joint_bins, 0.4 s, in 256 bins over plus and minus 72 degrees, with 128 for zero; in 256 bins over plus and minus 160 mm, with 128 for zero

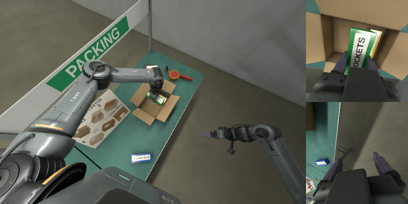R joints 36 60 -51 96 -80 -7 95, 392 -326 1004, -11 29 -95, 33 -89 -31, 94. L joints 77 18 -109 71 -64 -4 -137, 523 127 969, 0 0 -100, 98 -19 0, 53. Torso joints 621. Base. Head 22 69. Camera 211 21 1728, 33 14 -93, 38 -93 0

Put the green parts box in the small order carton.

128 128 128 128 128 128 128 255 125 126 126 123 131 128 126 117 128 128 128 128 128 128
